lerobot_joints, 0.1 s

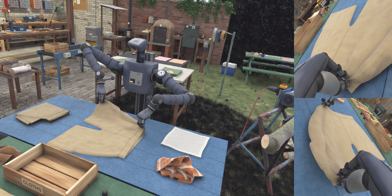R joints -42 137 35 132 68 -27 57, 434 -127 902, 0 0 -100, 76 65 0, 0, tips 14 37 125, 22 51 126, 1 52 126, -11 42 119, -27 49 110. L joints 56 63 -54 105 80 -62 -4, 543 270 855, -1 0 -100, -77 63 0, 0, tips 15 -37 125, 22 -51 126, 1 -52 125, -13 -48 122, -27 -49 110. Torso joints 591. Base. Camera 1793 792 1621, -86 -34 -38, -40 91 9
{"right_j1.pos": -42.0, "right_j2.pos": 137.4, "right_j3.pos": 34.7, "right_j4.pos": 132.5, "right_j5.pos": 68.3, "right_j6.pos": -27.0, "right_j7.pos": 56.7, "right_grip.pos": 0, "right_thumb_x.pos": 13.8, "right_thumb_y.pos": 37.0, "right_thumb_z.pos": 125.1, "right_index_x.pos": 21.5, "right_index_y.pos": 50.5, "right_index_z.pos": 125.7, "right_middle_x.pos": 0.9, "right_middle_y.pos": 52.0, "right_middle_z.pos": 126.4, "right_ring_x.pos": -11.4, "right_ring_y.pos": 41.7, "right_ring_z.pos": 118.5, "right_little_x.pos": -27.2, "right_little_y.pos": 49.4, "right_little_z.pos": 109.6, "left_j1.pos": 55.8, "left_j2.pos": 63.1, "left_j3.pos": -53.6, "left_j4.pos": 104.7, "left_j5.pos": 79.6, "left_j6.pos": -61.8, "left_j7.pos": -3.8, "left_grip.pos": 0, "left_thumb_x.pos": 14.6, "left_thumb_y.pos": -36.8, "left_thumb_z.pos": 125.0, "left_index_x.pos": 21.9, "left_index_y.pos": -50.6, "left_index_z.pos": 125.8, "left_middle_x.pos": 1.2, "left_middle_y.pos": -51.6, "left_middle_z.pos": 125.4, "left_ring_x.pos": -12.7, "left_ring_y.pos": -47.5, "left_ring_z.pos": 121.7, "left_little_x.pos": -27.4, "left_little_y.pos": -48.8, "left_little_z.pos": 109.6, "t1.pos": 591.4, "forward.pos": 0.0, "left.pos": 0.0, "turn_left.pos": 0.0}

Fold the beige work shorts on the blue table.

{"right_j1.pos": -40.5, "right_j2.pos": 136.7, "right_j3.pos": 37.2, "right_j4.pos": 129.8, "right_j5.pos": 79.3, "right_j6.pos": -28.4, "right_j7.pos": 47.1, "right_grip.pos": 0, "right_thumb_x.pos": 21.8, "right_thumb_y.pos": 82.3, "right_thumb_z.pos": 98.5, "right_index_x.pos": 17.8, "right_index_y.pos": 24.2, "right_index_z.pos": 111.6, "right_middle_x.pos": 5.6, "right_middle_y.pos": 36.7, "right_middle_z.pos": 117.8, "right_ring_x.pos": -10.8, "right_ring_y.pos": 41.6, "right_ring_z.pos": 118.9, "right_little_x.pos": -27.1, "right_little_y.pos": 49.4, "right_little_z.pos": 109.6, "left_j1.pos": 57.1, "left_j2.pos": 62.4, "left_j3.pos": -53.3, "left_j4.pos": 103.8, "left_j5.pos": 80.2, "left_j6.pos": -63.3, "left_j7.pos": -4.1, "left_grip.pos": 0, "left_thumb_x.pos": 21.6, "left_thumb_y.pos": -82.0, "left_thumb_z.pos": 99.1, "left_index_x.pos": 17.8, "left_index_y.pos": -23.9, "left_index_z.pos": 111.8, "left_middle_x.pos": 4.6, "left_middle_y.pos": -39.0, "left_middle_z.pos": 118.6, "left_ring_x.pos": -12.4, "left_ring_y.pos": -47.5, "left_ring_z.pos": 121.9, "left_little_x.pos": -27.1, "left_little_y.pos": -49.5, "left_little_z.pos": 109.5, "t1.pos": 592.7, "forward.pos": 0.0, "left.pos": 0.0, "turn_left.pos": 0.0}
